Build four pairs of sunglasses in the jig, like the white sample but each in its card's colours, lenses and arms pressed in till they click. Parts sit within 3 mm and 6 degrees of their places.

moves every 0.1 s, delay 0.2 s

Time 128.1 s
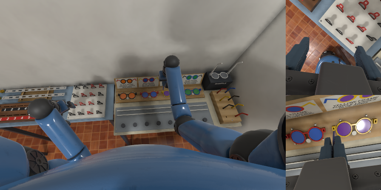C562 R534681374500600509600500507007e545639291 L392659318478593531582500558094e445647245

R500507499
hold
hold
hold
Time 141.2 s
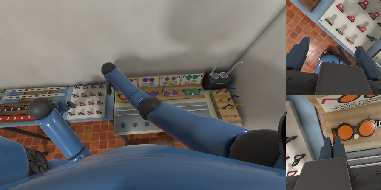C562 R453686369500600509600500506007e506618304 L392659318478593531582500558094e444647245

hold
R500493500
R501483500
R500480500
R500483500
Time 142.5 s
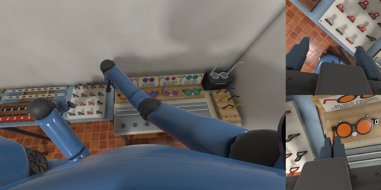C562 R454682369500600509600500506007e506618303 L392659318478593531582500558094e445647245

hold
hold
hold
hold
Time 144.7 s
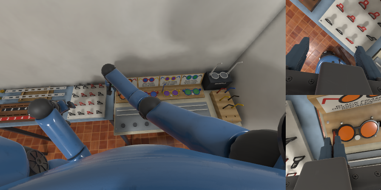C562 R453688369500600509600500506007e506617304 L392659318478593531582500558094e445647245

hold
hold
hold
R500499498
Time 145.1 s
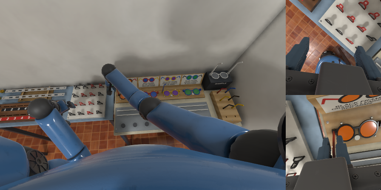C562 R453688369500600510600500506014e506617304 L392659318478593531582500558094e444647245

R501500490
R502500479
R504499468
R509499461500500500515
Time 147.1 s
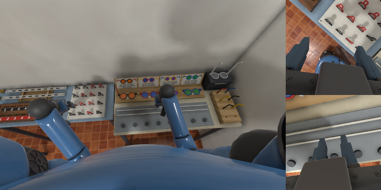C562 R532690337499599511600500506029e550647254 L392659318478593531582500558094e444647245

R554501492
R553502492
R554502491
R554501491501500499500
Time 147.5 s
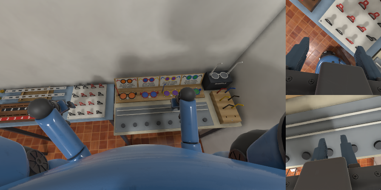C562 R553690333499599511600501506029e550647249 L392659318478593531582500558094e444647245

R554501492
R554501492
R554501492
R554501492
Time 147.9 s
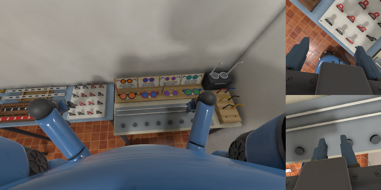C562 R576690329499599512600500506029e548647248 L392659318478593531582500558094e445647245

R555501492
R555501491
R555501491
R555501492
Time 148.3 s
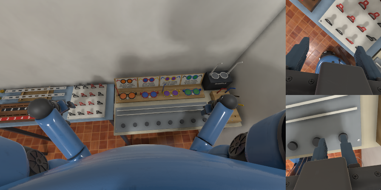C562 R600691325499599512600500506029e551647255 L392659318478593531582500558094e445647245

R555501494500500500500
R552500497
R543500503500500499500
R532499512
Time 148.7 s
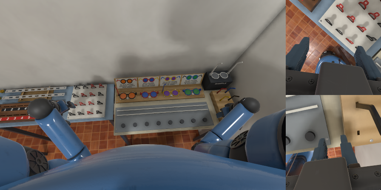C562 R623691321498599513600501507029e561646263 L392659318478593531582500558094e445647245

R517499525
R505499534
R499499533501500500500
R498500525
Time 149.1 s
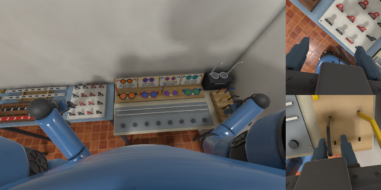C562 R634691328499599513600500507029e572643271 L392659318478593531582500558094e444647245

R499500512
R500499503
hold
hold
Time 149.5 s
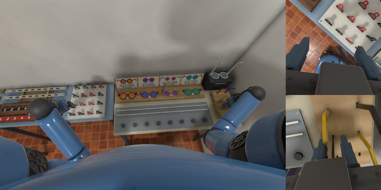C562 R634691337499599513600500507029e576640276 L392659318478593531582500558094e444647245

hold
R499500500500500500470
hold
hold
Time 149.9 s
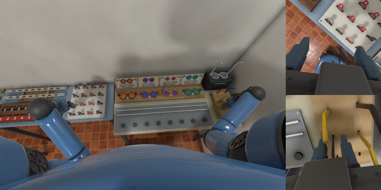C562 R634691337499599514600500507029e575640276 L392659318478593531582500558094e445647245

hold
hold
hold
R500498499
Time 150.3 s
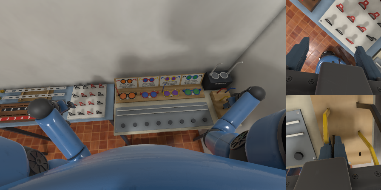C562 R634691337499599514600500507008e575640276 L392659318478593531582500558094e444647245

R500492499
R500486499
R500480499
R500477499
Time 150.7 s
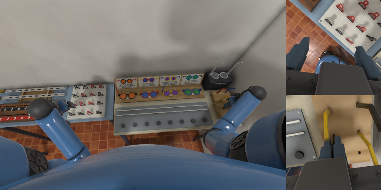C562 R634689337499599514600500507007e575640276 L392659318478593531582500558094e444647245

R500479499
R498484500
R487491499
R474498500499500500500
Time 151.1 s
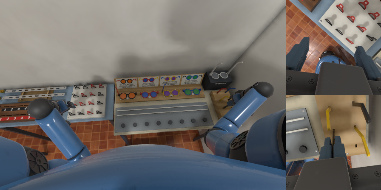C562 R634680336499599514600500507007e576640277 L392659318478593531582500558094e445647245

R462500505
R454499512
R451500518499500500500
R452500522
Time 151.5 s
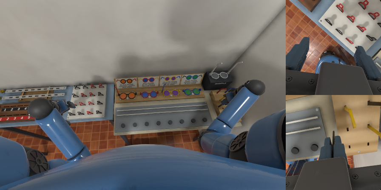C562 R621679338499599513600500506007e570642275 L392659318478593531582500558094e444647245

R453500524
R453500524
R452500524
R453499524499500500500
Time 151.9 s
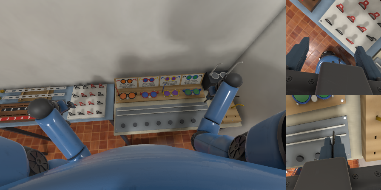C562 R600679348500599511600499506007e563644274 L392659318478593531582500558094e445647245

R457499525
R463500528
R475500535500500501500
R487499540
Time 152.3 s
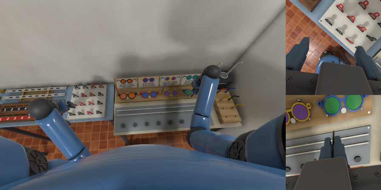C562 R578679361500599510600499506007e558642281 L392659318478593531582500558094e445647245

R495499534499500501500
R498500523
R500499512
hold
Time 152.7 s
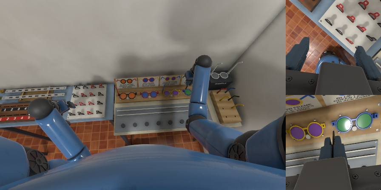C562 R574679374499600509600500506007e558638291 L392659318478593531582500558094e444647245

R500499499
hold
R500502500
R500509500
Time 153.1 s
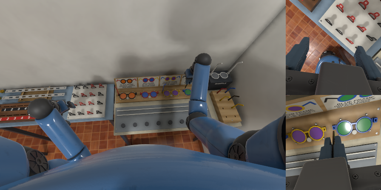C562 R574678376499600509600500506007e559637295 L392659318478593531582500558094e445647245

R500515500
R501515500
R501512500
R500506500
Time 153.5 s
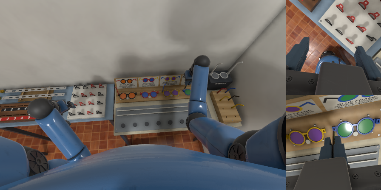C562 R574683376499600509600500506007e559637294 L392659318478593531582500558094e444647245

hold
R500500500
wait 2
R500503500
R500506500
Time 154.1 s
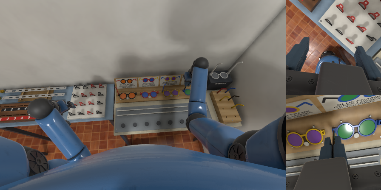C562 R575686376499600509600500506007e559637293 L392659318478593531582500558094e445647245

R500505500
hold
hold
hold
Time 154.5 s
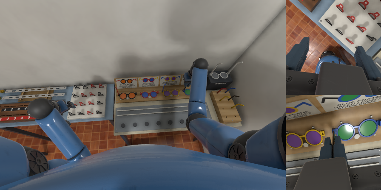C562 R575688376499600509600500506007e559637293 L392659318478593531582500558094e445647245

R500504499
R500508499
R500509499
R500511499
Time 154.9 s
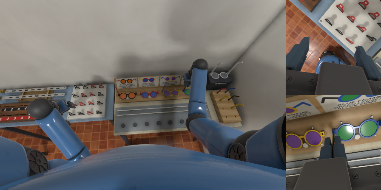C562 R575688376499600509600500506007e559638293 L392659318478593531582500558094e445647245

hold
hold
hold
R501506499
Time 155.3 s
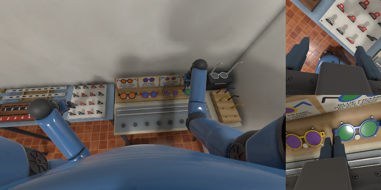C561 R575689377500600510600500506007e559638294 L392659318478593531582500558094e445647246

R500501500500500500510
R500500500500500500507
hold
R500500499
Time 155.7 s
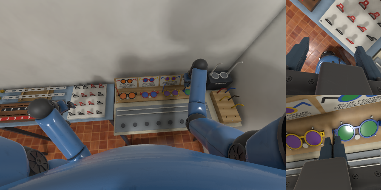C562 R575688376500600509600500506007e558638293 L392659318478593531582500558094e445647245

hold
hold
R500500498
R501500490
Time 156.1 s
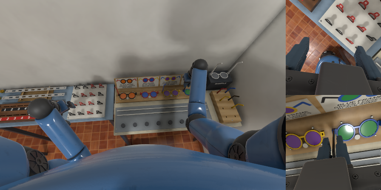C562 R575688376499600510600500506014e558638293 L392659318478593531582500558094e445647245

R502500480
R504500467
R509500457500500500515
R520500456
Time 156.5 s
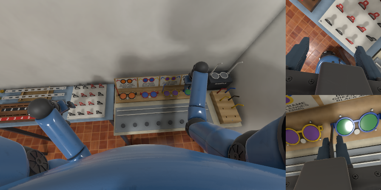C562 R575689370500600510600500506014e558640288 L392659318478593531582500558094e444647245

R531502460501500500500
R537503465
R540503467
R541503467
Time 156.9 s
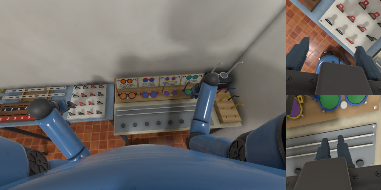C562 R585689352499599511600500506026e557645273 L392659318478593531582500558094e445647245

R540503466
R540502467
R541502467500500500500
R543502468
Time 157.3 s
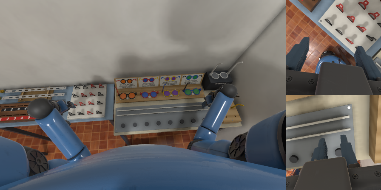C562 R603690336499599511600500506029e558646266 L392659318478593531582500558094e444647245

R545502472500500499500
R548502480
R550501488500500500500
R552500495
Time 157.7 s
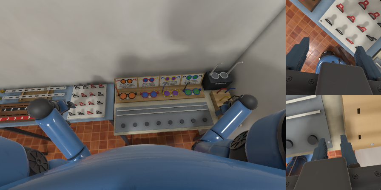C562 R622691323499599512600500506029e562646264 L392659318478593531582500558094e445647245

R550500501500500499500
R541500508
R529499514
R514499525501500500500
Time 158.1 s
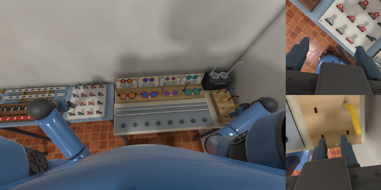C562 R644692322499599512600500507029e576642270 L392659318478593531582500558094e444647245

R503499534
R498499532
R498499524
R499499513
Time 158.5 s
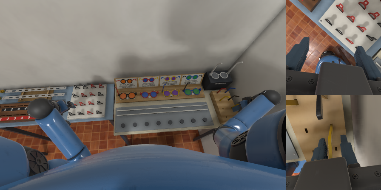C562 R649691333499599513600501507029e585637278 L392659318478593531582500558094e444647245

hold
hold
R500500499
hold
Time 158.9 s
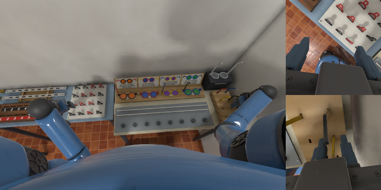C562 R649691338499599513600500507029e586635282 L392659318478593531582500558094e444647245

hold
R500500500500500500470
hold
hold
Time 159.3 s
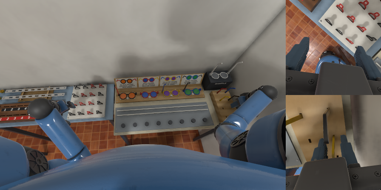C562 R649691338499599513600500507029e586635281 L392659318478593531582500558094e445647245

hold
hold
hold
hold
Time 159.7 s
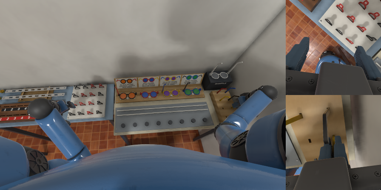C562 R649691338499599513600500507008e586635282 L392659318478593531582500558094e444647245

hold
R500495500
R500489500
R500482499
R500478499
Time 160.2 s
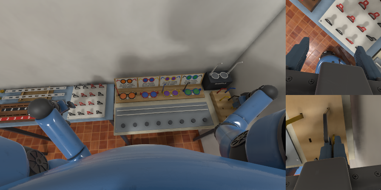C562 R649690338499599513600500507007e586635281 L392659318478593531582500558094e444647245

R500478499
R500481499
R493488499
R481495499
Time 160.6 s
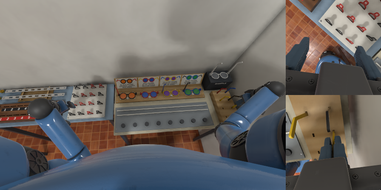C562 R649681338499599513600500507007e587634282 L392659318478593531582500558094e445647245

R467499497
R456500496
R449500497
R447500499
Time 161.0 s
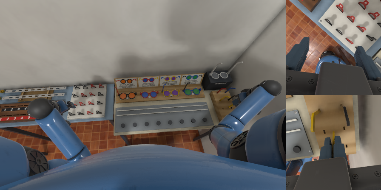C562 R638679337499599513600500506007e581637279 L392659318478593531582500558094e444647245

R448500502499500500500
R448501505
R448501507
R448500507
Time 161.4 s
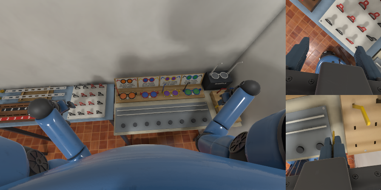C562 R615679337500599512600499506007e567643273 L392659318478593531582500558094e445647245

R448500507
R448500507
R447500508
R447500508499500501500
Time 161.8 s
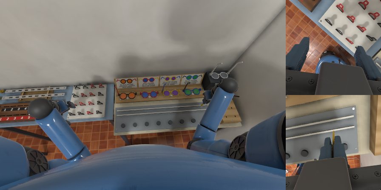C562 R592679340500599512600499506007e558646267 L392659318478593531582500558094e445647245

R448500508
R448500508
R448500508
R448500508
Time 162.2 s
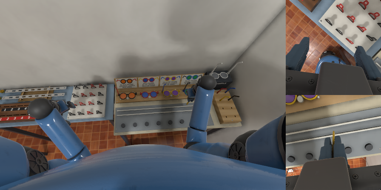C562 R569679344500599511600499506007e553646264 L392659318478593531582500558094e445647245

R448499508
R447499508
R447500509499500501500
R447500509
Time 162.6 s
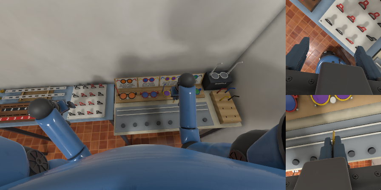C562 R546679347500599511600499506007e550646265 L392659318478593531582500558094e445647245

R448500508
R448500508
R447499509
R447499509
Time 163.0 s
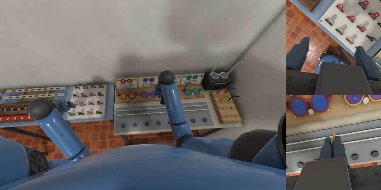C562 R523679351500599510600499506007e546645271 L392659318478593531582500558094e445647245

R451500510
R458500513
R469499521499500500500
R483499532
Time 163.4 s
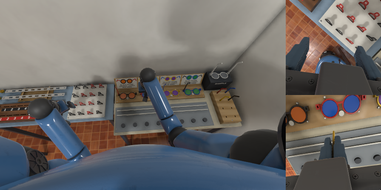C562 R501679355500599510600500506007e538642279 L392659318478593531582500558094e445647245

R493499535
R497499529
R499499518
hold
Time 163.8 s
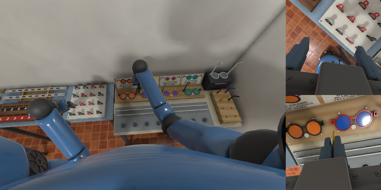C562 R494679369500600509600499506007e530635293 L392659318478593531582500558094e445647245

hold
R500500499
hold
R500504500
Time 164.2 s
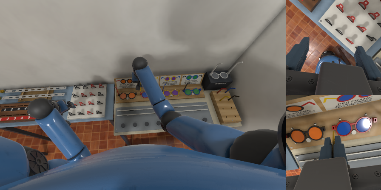C562 R494679371500600510600500506007e529634295 L392659318478593531582500558094e445647245

R500512501
R500516501
R500514500
R500509499
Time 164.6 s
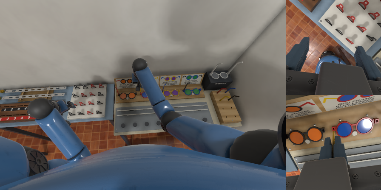C562 R494682371500600509600500506007e529634295 L392659318478593531582500558094e445647245

R500504499
hold
hold
hold
